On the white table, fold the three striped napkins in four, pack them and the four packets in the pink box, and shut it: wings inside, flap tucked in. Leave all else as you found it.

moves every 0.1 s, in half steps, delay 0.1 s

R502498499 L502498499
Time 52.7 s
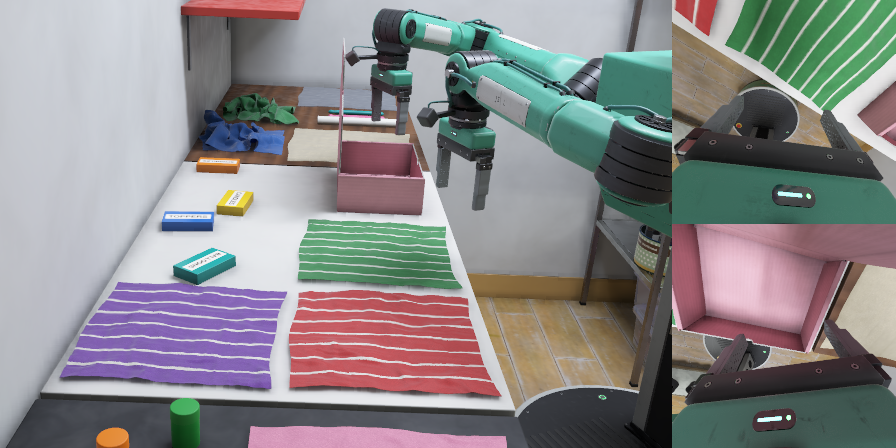C522 R533610663501600500461500592110e590573734 L557614565500600500461500592110e600570483

R502494499 L502494499
R504484498e497484499 L504484498e498486501
R504468498e499468498 L504470498e498472501
R504454498e499456498 L504456500e499460503
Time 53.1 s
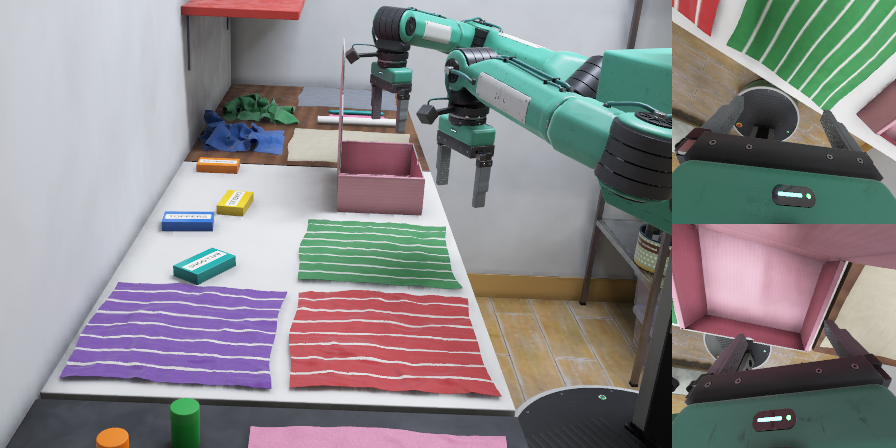C522 R533607663501600500461500592110e590570734 L557610565500600500461500592110e600566483

R502448499e496458497 L504450500e499460503
R502450499e496458497 L502448499e499458503
R503462501e497462499 L502462499e498466501
R503460501e500460500 L502464499e498464501
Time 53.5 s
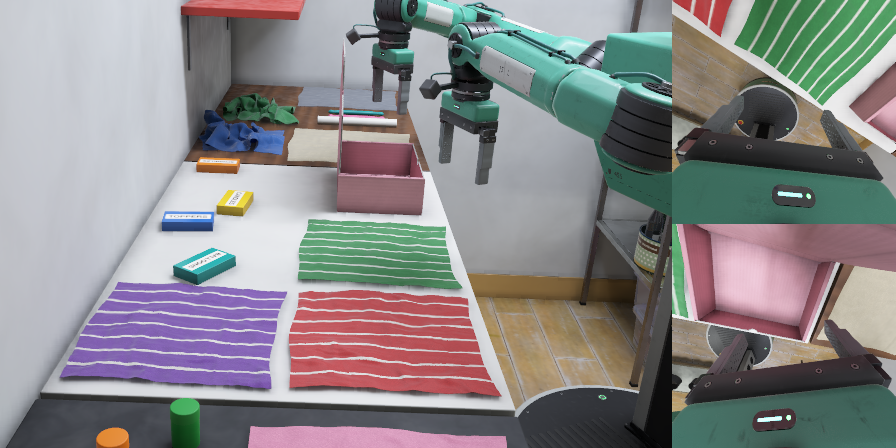C522 R532597663501600500461500592110e589561734 L557601565500600500461500592110e600557483

R504458498e499456498 L502458499e498460501
R504456498e497456499 L504456498e499460503
R504456498e497456499 L504456498e498462501
R502456499e497454499 L502456499e498460501
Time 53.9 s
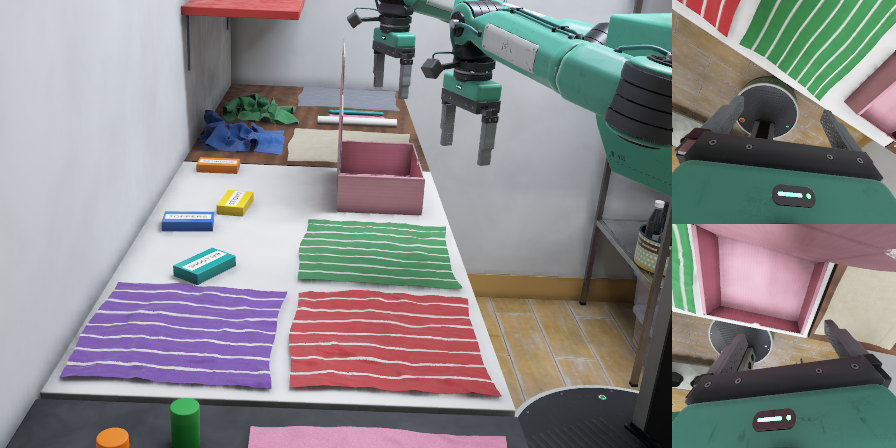C522 R533589663501600500461500592110e590554734 L557593565500600500461500592110e600551483

R502454499e497452499 L502454499e499456503
R504456498e499454498 L502458499e499458503
R504462498e497462499 L504464498e499466503
R504472498e498466501 L504472498e498472501
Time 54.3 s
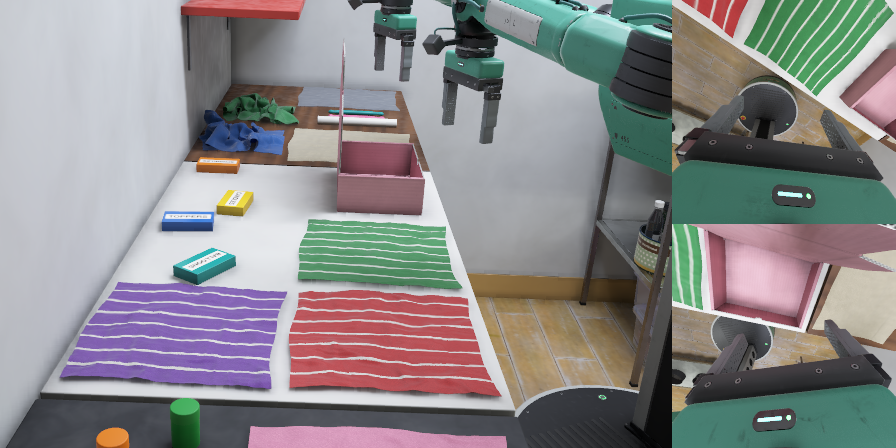C522 R533580663501600500461500592110e590545734 L557584565500600500461500592110e600541483

R502486499e500476500 Le496484502
R502494499
hold
hold
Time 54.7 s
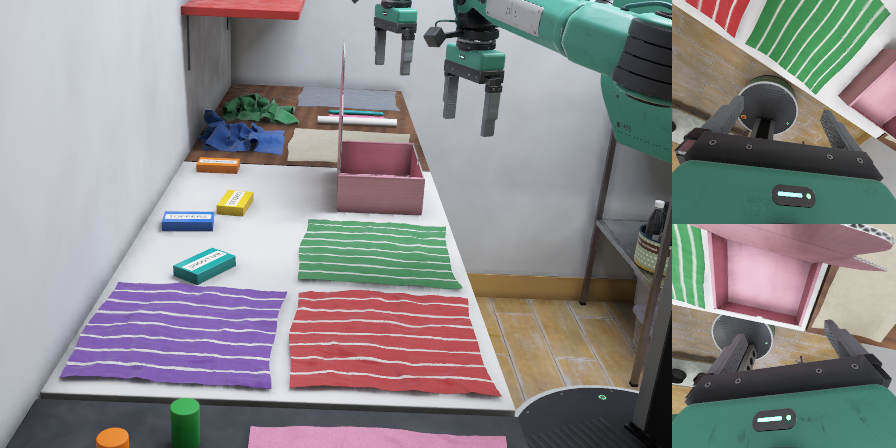C522 R532578663501600500461500592110e590540734 L557582565500600500461500592110e600537483

hold
hold
B501504498
B504511494
B508520488
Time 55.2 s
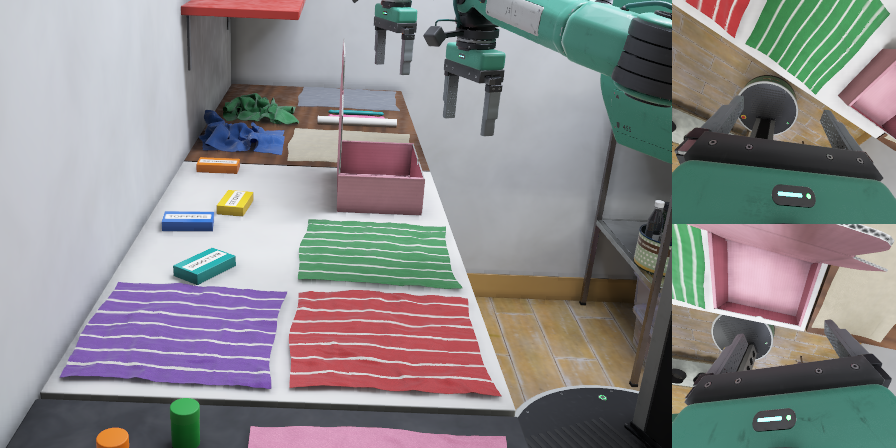C522 R533578663501600500461500592110e591540733 L557581565500600500461500592110e599537481

R504496494 B512529483
B515538478
L503498496 B518545474
B520551470
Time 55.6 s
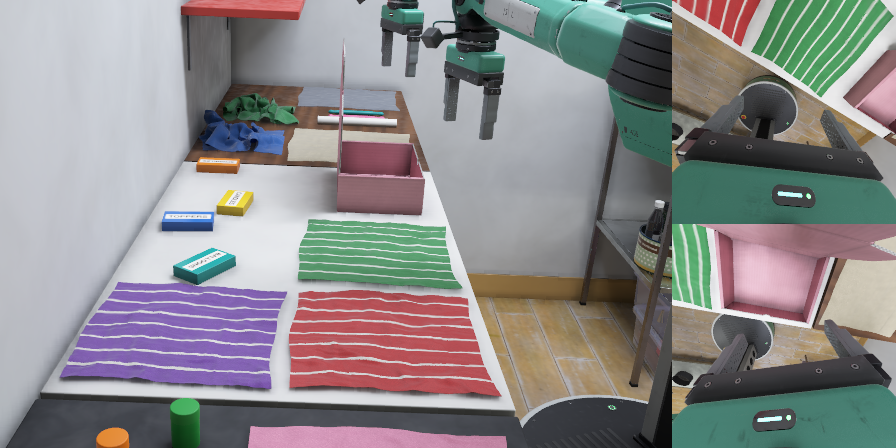C522 R536578657501600500465500594110e597540725 L556581558500600500465500594110e595537473

B522556468
B524559466
B526562464
B527564462
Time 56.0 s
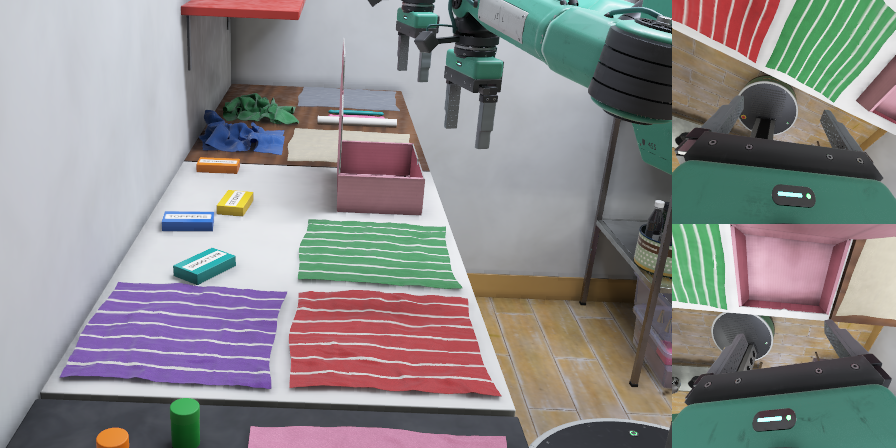C522 R544578643501600500476500597110e613540702 L552581542500600500476500597110e580537452

B526564462
B525562464
B524560465
B523556467
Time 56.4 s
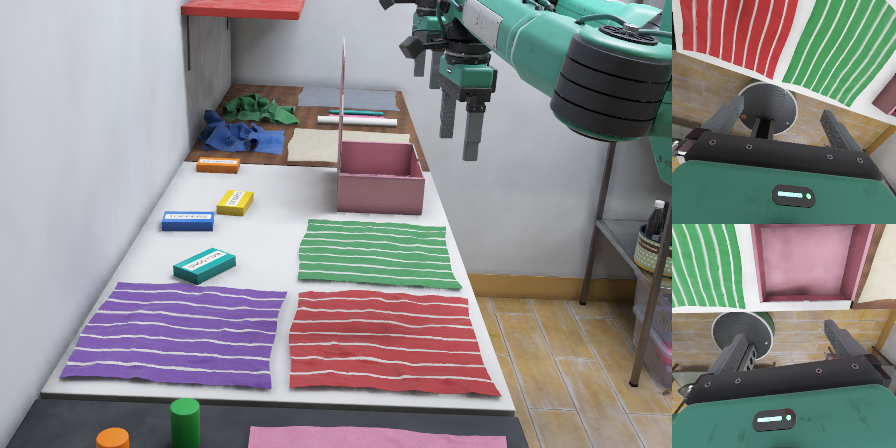C522 R548578630501600500485500599110e622540685 L547581529500600500486500599110e568537439

B520550471
B517543475
B515537479
B512529483
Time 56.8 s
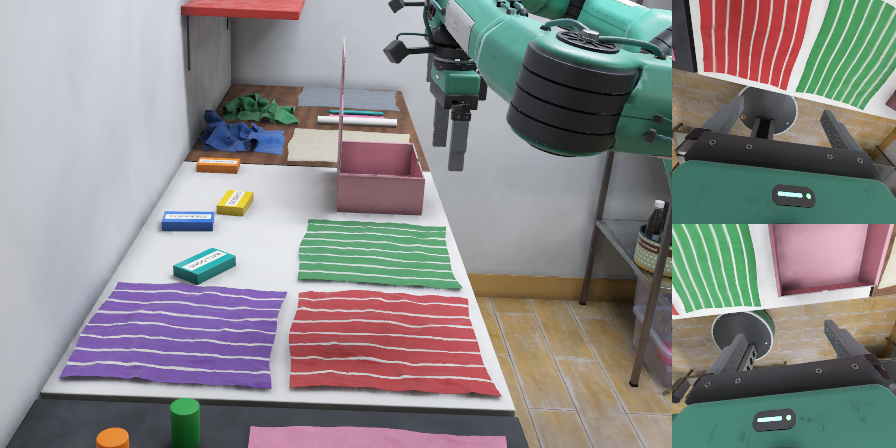C522 R552578618501600500494500600110e630541666 L541581517500600500494500600110e554537426

B508520488
B504510494
hold
hold
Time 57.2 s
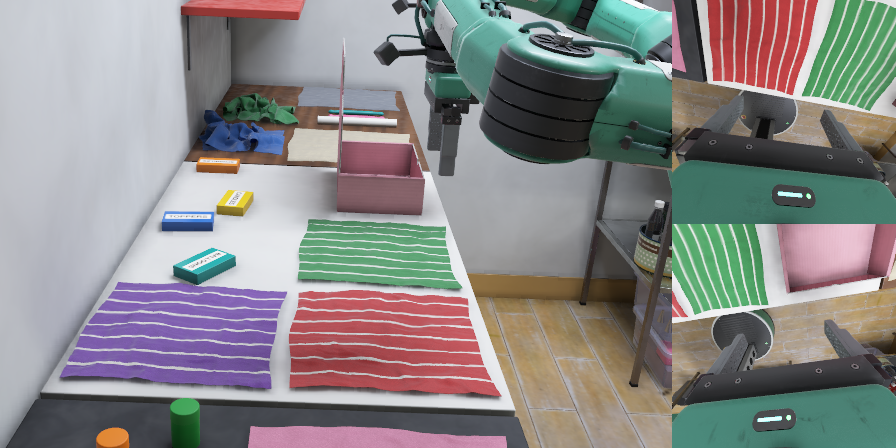C522 R553578613501600500498500600110e633541657 L539581512500600500498500600110e548537421

hold
hold
hold
hold
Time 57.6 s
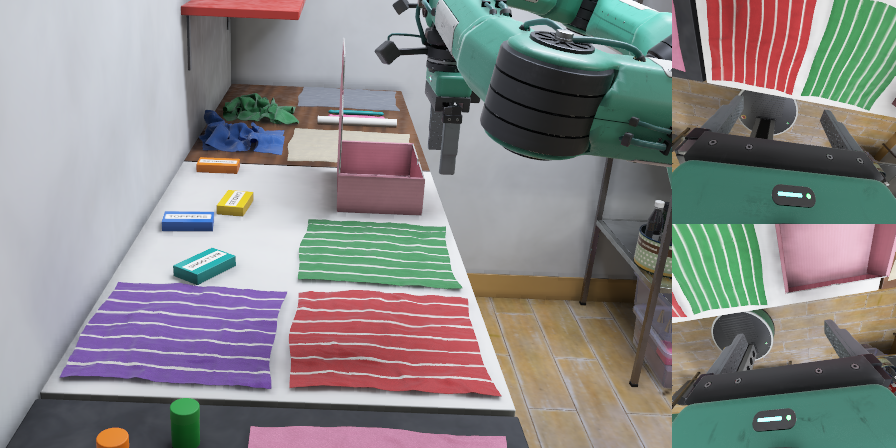C522 R553578614501600500498500600110e633540658 L539581513500600500498500600110e548537421

hold
hold
hold
hold
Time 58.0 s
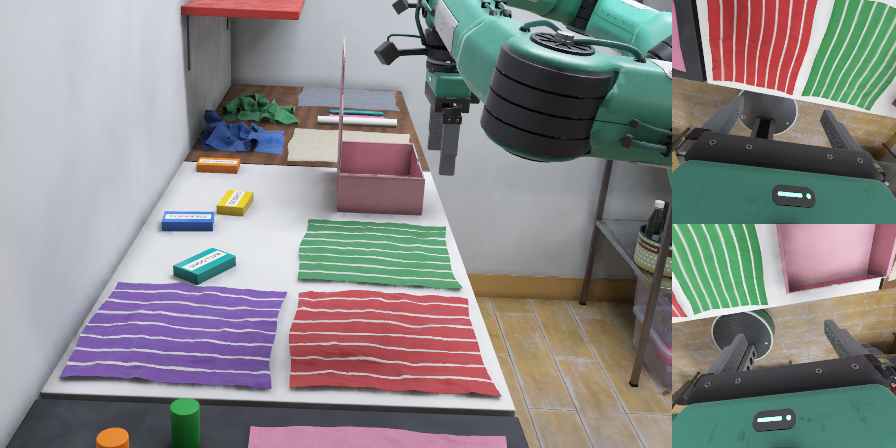C522 R553578613501600500498500600110e633540658 L539581513500600500498500600110e548537421

R502498486500500500460 L495498498500500500460
R504498471500500500460 L487498500500500500460
R503500456500500500460 L477500502500500500460
R501500444500500500460 L469502504500500500460
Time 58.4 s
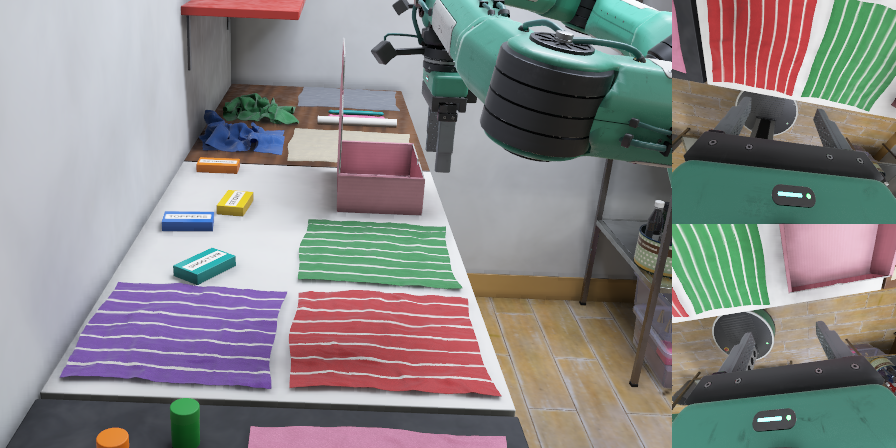C522 R553578611501600500498500600076e631539657 L537581513500600500498500600079e548537421

R502504430 L461504506500502500467
R503508419 L455508509
R503512414501502502500 L453512508501500502500
R503516414 L454514507
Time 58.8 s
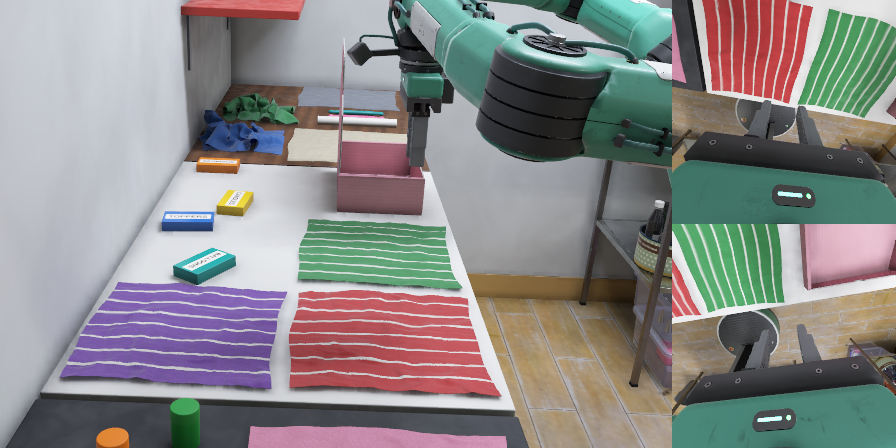C522 R553579597501600500498500600036e624533655 L529582515501600499499501600036e547539424

R503518414 L456516506
R503522414498500501500 L456518506501502502500
R501526415 L457522508
R502528417498502501500 L459526507e498510523
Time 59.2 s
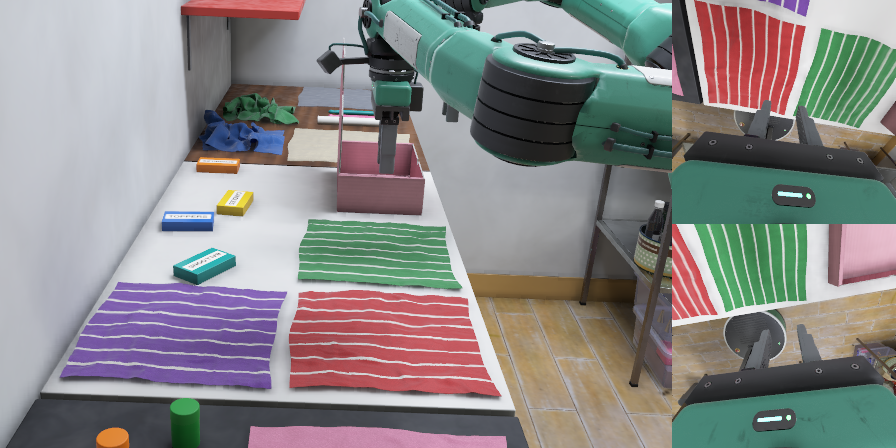C522 R553584579500600501499499600036e612525650 L518586517500600500499500600036e547541428

R503532419 L461528506
R503534420 L462530505
R503536423e432478451 L467532505500502500500
R501540424 L469534504
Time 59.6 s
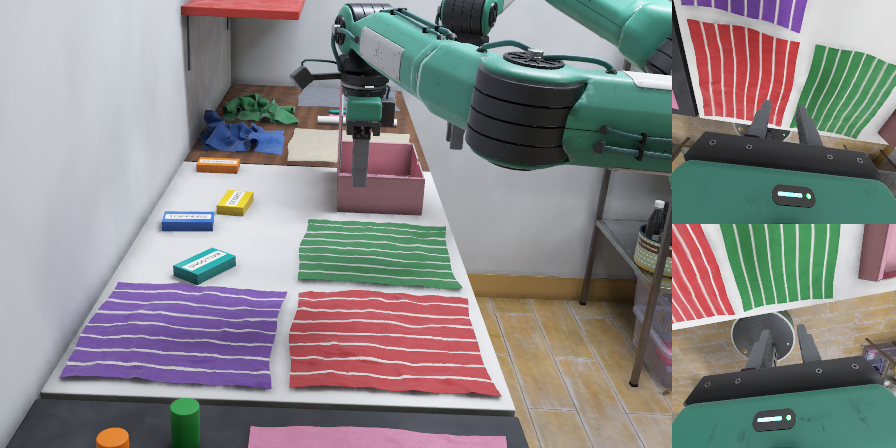C522 R553592559500600501500499600036e593518638 L508594519500600500500500600036e546545434

R501542424498502501500 L470538503501502502500
R502544426 L471540501
R503546428 L474540502
R501548428e432506433 L479544502
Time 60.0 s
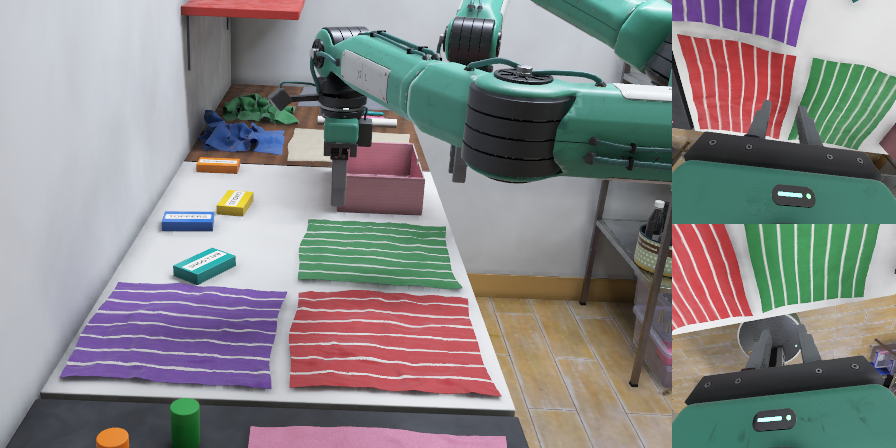C522 R553601546500600500501500600036e582517629 L502601519500600500501500600036e546549437

R501552433e436510433 L480550501
R501560439e441520433 L484556499
R502566445 L487564500
R502566450 L488566499e504536518
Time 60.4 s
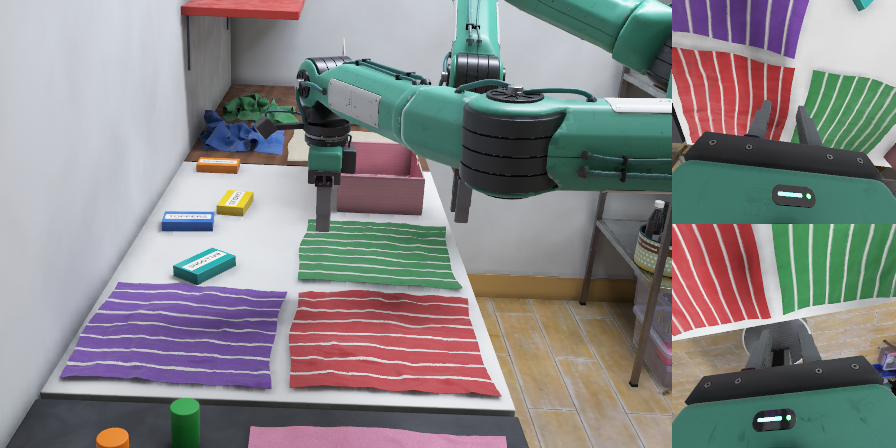C522 R553613531500600500501500600036e567519614 L497613520500600500501500600036e547555441

R502560459 L493560499e505532515
R502550468 L495550498e504526513
R502536477 L499538498
R501524484 L502526499
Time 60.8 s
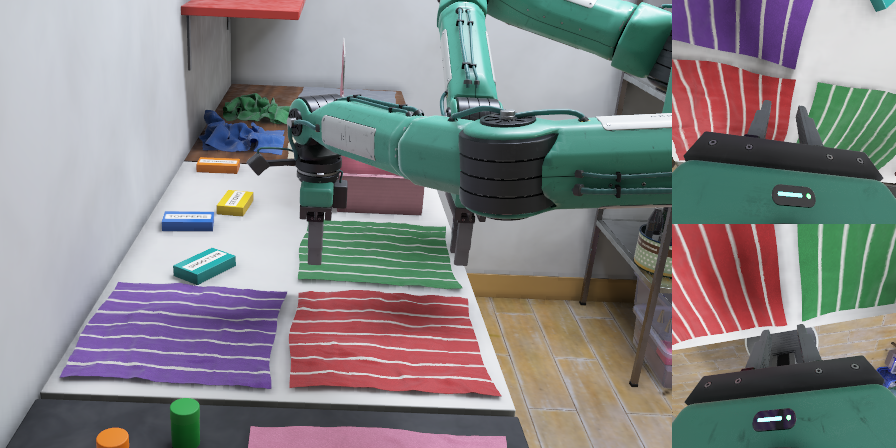C522 R553626523500600500501500600036e559526604 L495626520500600500501500600036e547561444

R502512490 L502512499
hold
R502498499
hold
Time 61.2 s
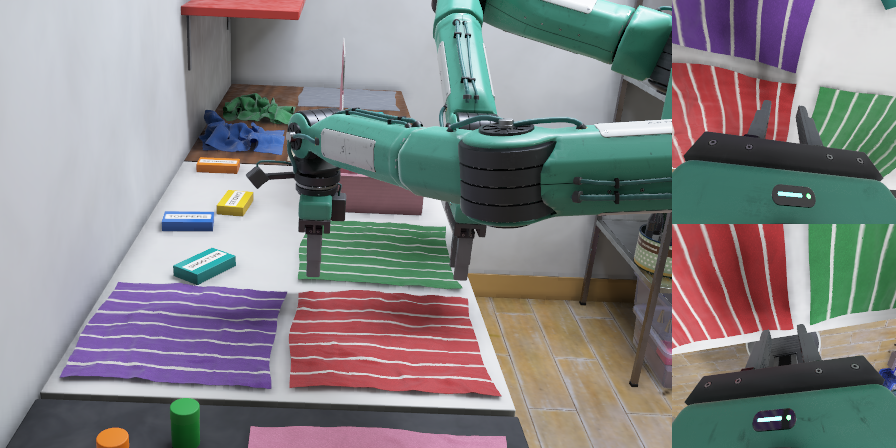C522 R553630521500600500501500600036e557529601 L495630520500600500501500600036e548563444

hold
hold
L503496496
R503496496
L503496496
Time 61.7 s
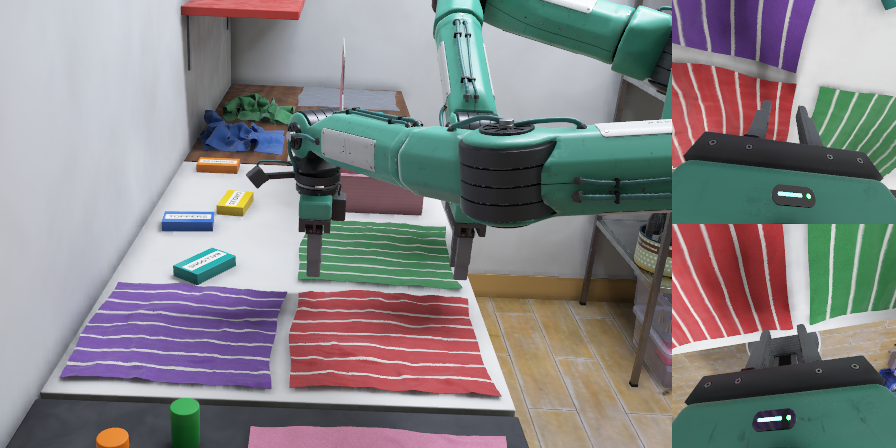C522 R553630521500600500501500600036e557529601 L495630520500600500501500600036e548563444

hold
hold
hold
R504510498 L502508499
R504522498 L502522499500502500500
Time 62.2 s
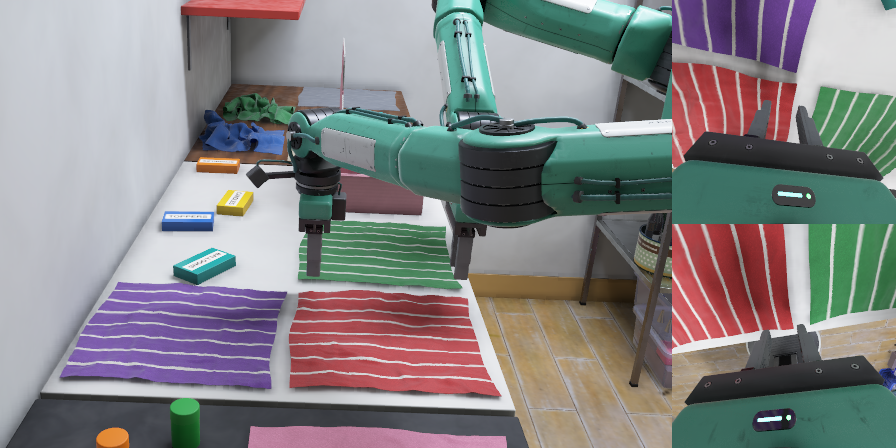C522 R553630520500600500501500600036e557529601 L495630520500600500501500600036e548563444

R504536498 L500536500
R503544496500502500500 L498544501
R505540497e489522487 L500540500
R504528498e492514488 L500526500
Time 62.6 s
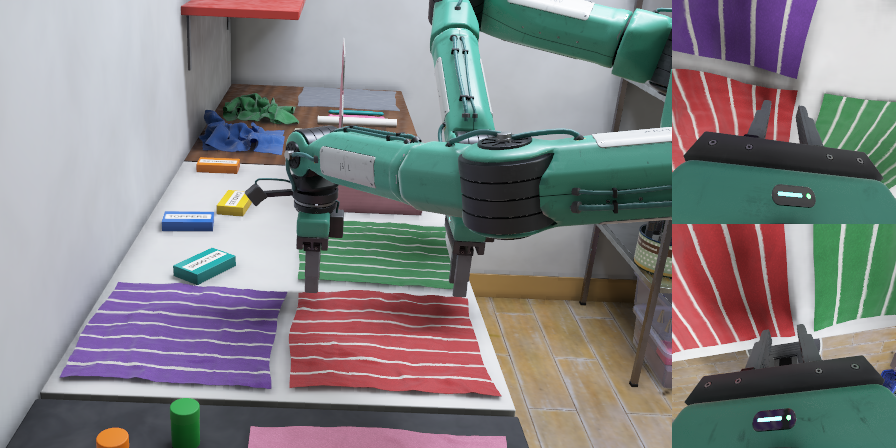C522 R553639520500600500502500600036e555535599 L494639521500600500502500600036e549568446

R503514496e496512495 L502512499
L504502498
R502498499
hold
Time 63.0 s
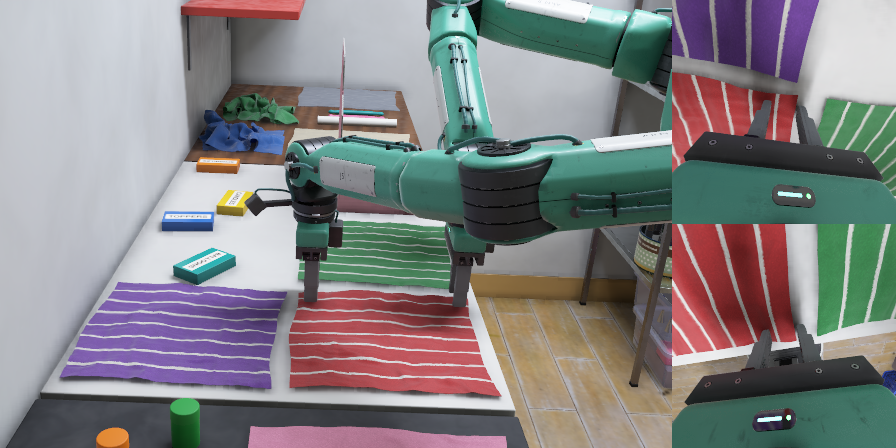C522 R553641520500600500502500600036e554536598 L494641521500600500502500600036e549569447

hold
R502500499 L502500499
R502502499 L502502499
R502504499 L504504498
R503504496 L504504498
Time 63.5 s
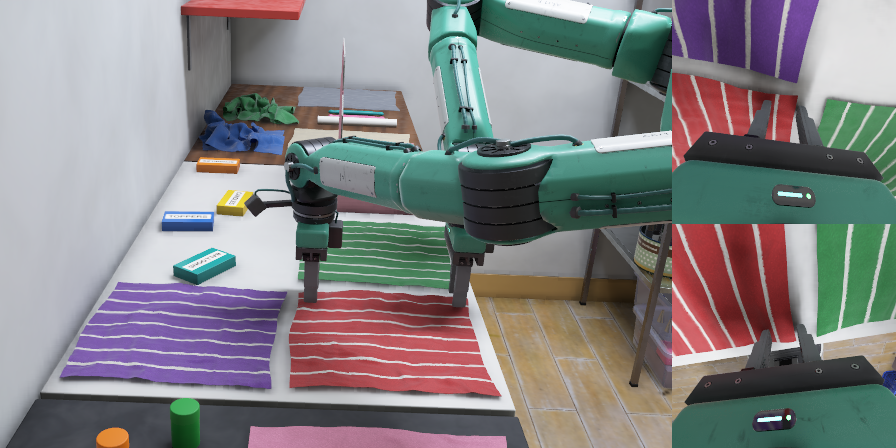C522 R553641520500600500502500600036e554536599 L494641521500600500502500600036e549570447

R503504496 L504504498
R502504499 L502504499
R502504499 L501504497
R502504499 L502504499
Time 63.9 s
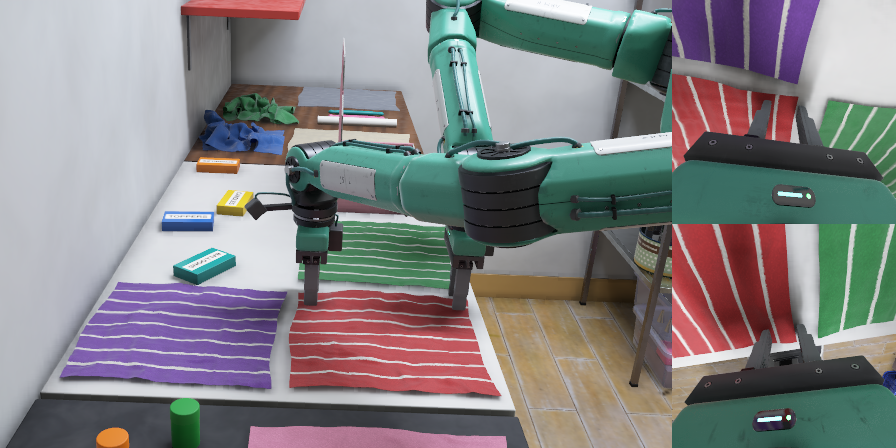C522 R553643520500600500502500600036e554537598 L494643521500600500502500600036e549570447

R502504499 L503506496
R502504499
hold
hold
R502502499502500499492 L502504499500500500492
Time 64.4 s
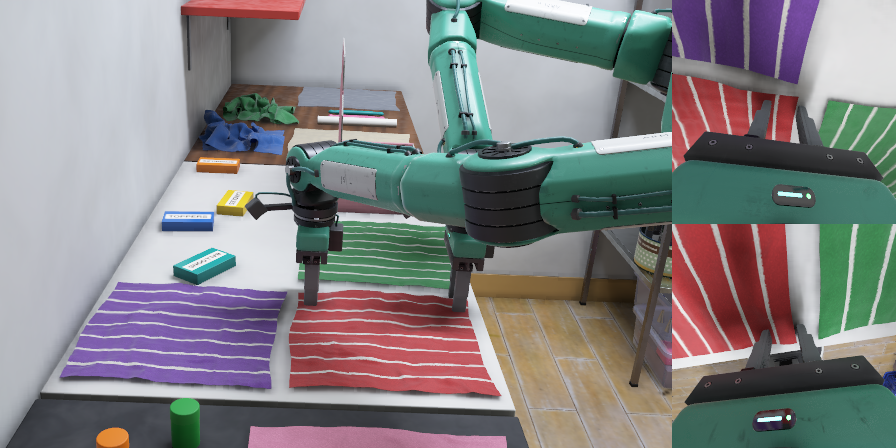C522 R553643520500600500502500600036e554538598 L494643521500600500502500600036e549570448

hold
R502502499502500499492 L504504498502500499492
hold
R502502499501500502492 L501504497502500499492
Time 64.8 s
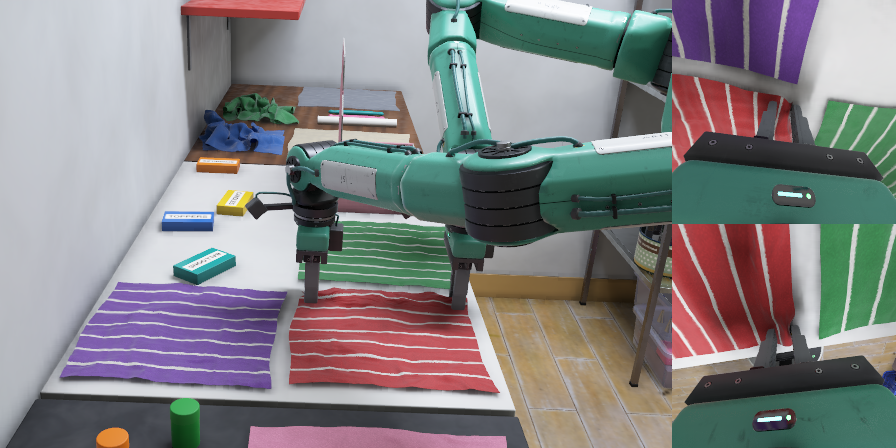C522 R553643520500600500502500600021e554538598 L494643521500600500502500600020e550570448

R502504499
R503504501500500500494 L502506499500500500495
hold
R503504501502500499496 L504504498500500500496
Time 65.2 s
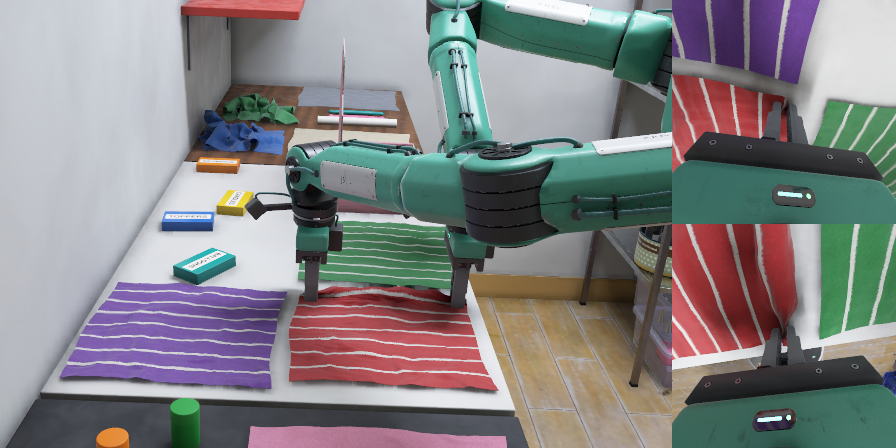C522 R553643520500600500502500600009e554538598 L494643521500600500502500600009e550570448

hold
hold
hold
L501504497502500499497
hold
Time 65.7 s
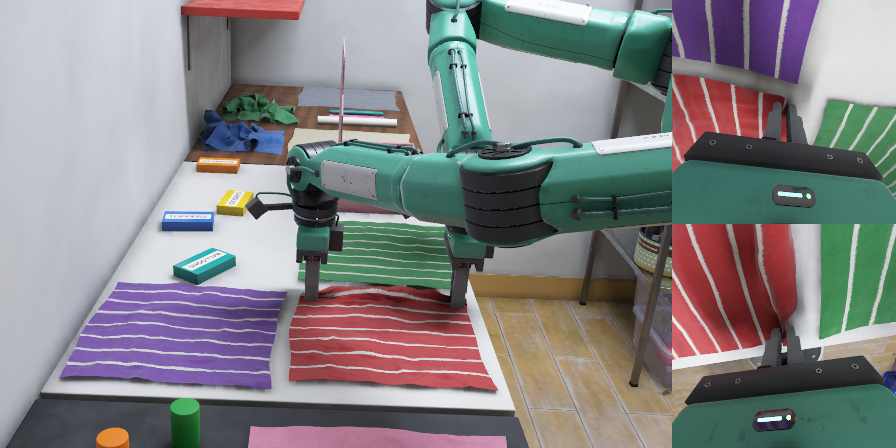C522 R553643520500600500502500600008e554538598 L494643521499600500502500600008e549570448

L502504499499500498497
L502506499499500498497
L502504499500500500500
L503504496
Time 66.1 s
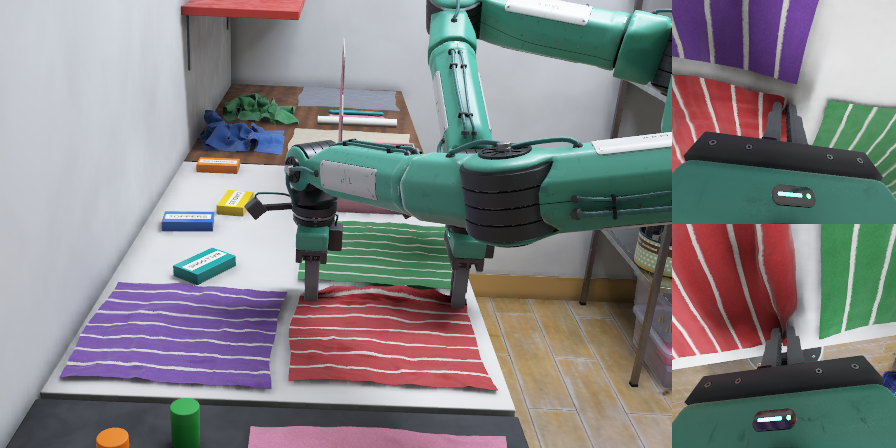C522 R553643520500600500502500600008e554538598 L494643521500600500502500600008e550571448

hold
L503504496500500500497
L503504496500500500497
L501504497500500500497
L501504497500500500497
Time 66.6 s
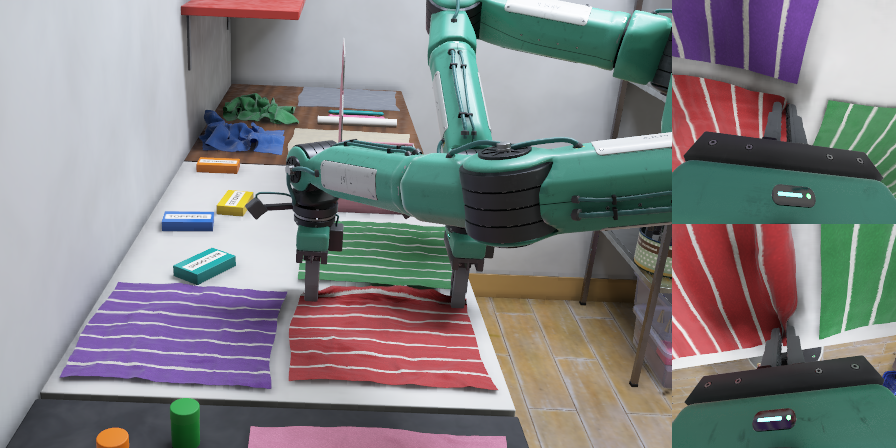C522 R553643520500600500502500600008e554538598 L494643521500600500502500600008e550570448

R502500499 L503502496
R501494497 L502496495502498499500
R502486495 L502488490502498499497
R504476489 L503478488
R503468483 L504468485
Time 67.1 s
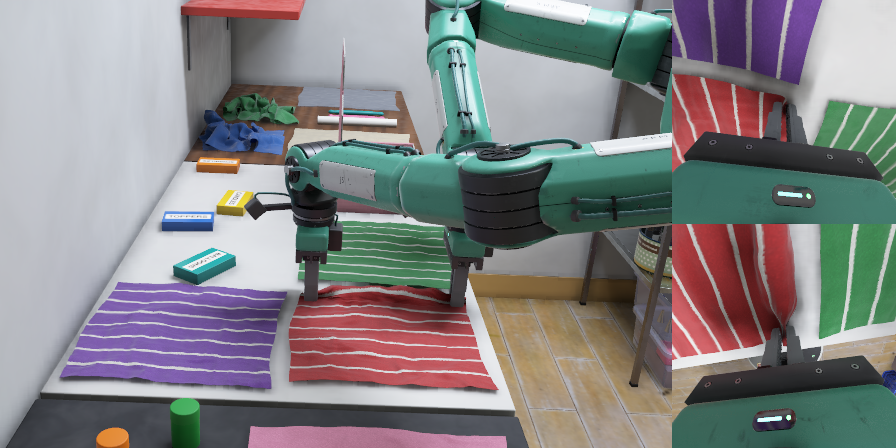C522 R553642519500600500502500600008e554536597 L494641520500600500501500600008e549570445

R503464479 L503462479
R501462475 L500462473499500498500
R502464472 L501464470
R500466469 L503464470
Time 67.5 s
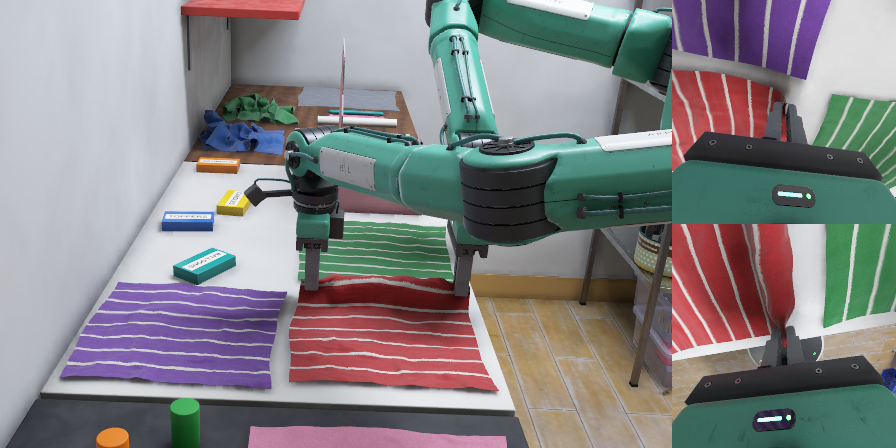C522 R553634515500600500502500600008e553532595 L494634515501600500501500600008e548566439

R501468466e494480474 L502466468
R503470465 L500470464
R502472463 L501474462e499486467
R501476462 L501476462e499484467
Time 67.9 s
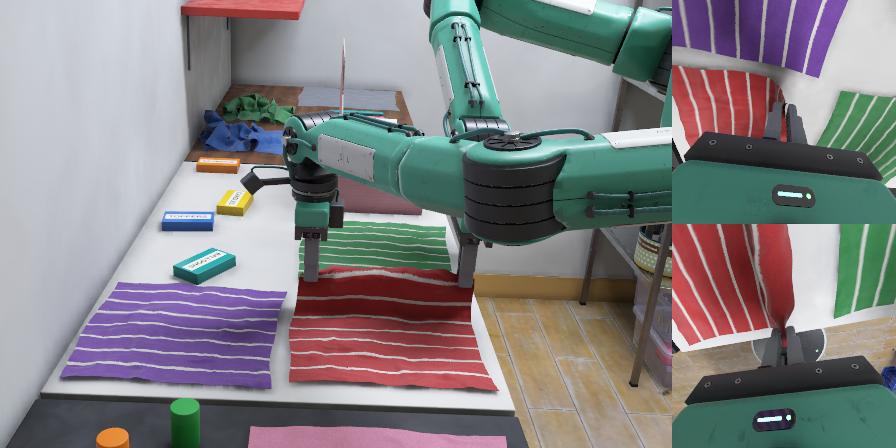C522 R553628508500600501502499600008e552528589 L494627508501600500502500600008e547563431

R502480459 L503478461e499484467
R502484459 L502484459
R501486457498500501500 L501486457
R501490457 L500490455
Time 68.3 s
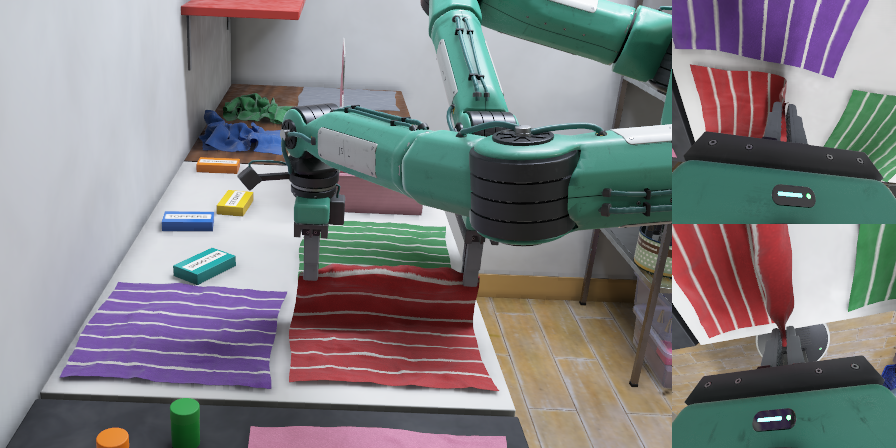C522 R553624499500600501502499600008e550527581 L494623500501600500502500600008e547560423

R501494457 L503494456
R501498457 L503498456
R503502456 L502502454
R501506457e492508457 L500506455
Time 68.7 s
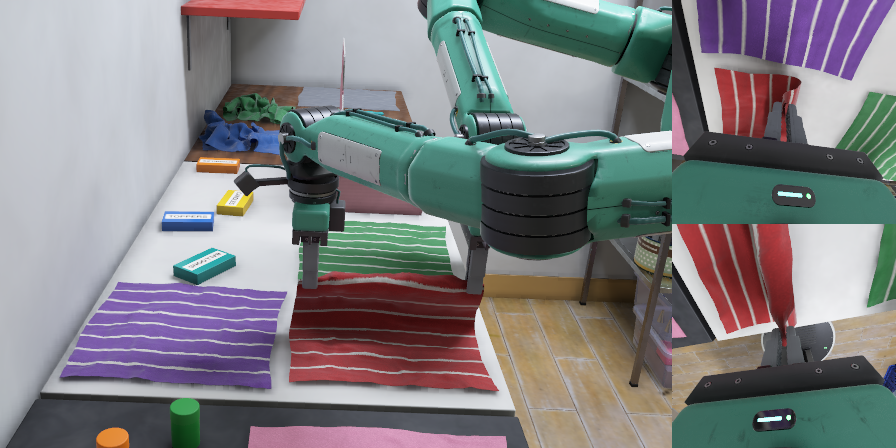C522 R553623490500600500502500600008e548529573 L494623490500600500501500600008e549560414

R501510457e493508454 L502508459
R502514459 L503512461
R503518461 L503518461
R501518466 L503520465
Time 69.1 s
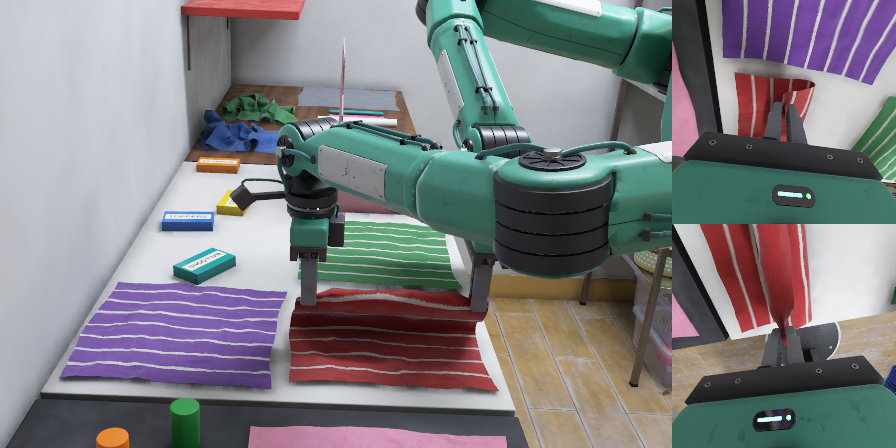C522 R553626481500600500502500600008e547531563 L494625481500600500502500600008e551562407

R500516473 L501518470
R502514481 L501514479
R501512488 L502510486
R503508492 L503506492
